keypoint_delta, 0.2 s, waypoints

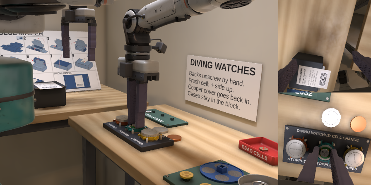R -1 237 765, 0 100 0, 55 -1 -84, 26. L -218 97 1093, 0 100 0, 78 0 -62, 128. Base. Camera 277, 1 20 98, 100 -3 0

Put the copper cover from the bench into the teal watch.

R500496500 B500500500
